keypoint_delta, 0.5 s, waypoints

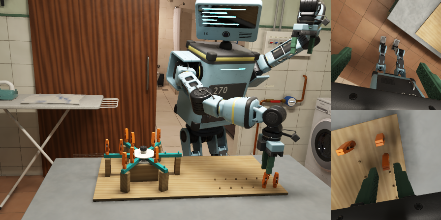R 404 491 978, 0 100 1, 12 1 -99, 27. L 640 72 1355, 0 100 0, -88 0 -48, 110. Base. Camera 1445, 1 27 96, 100 -4 0

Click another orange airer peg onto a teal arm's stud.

R499531500501500499501500499 L500500500 B500500500
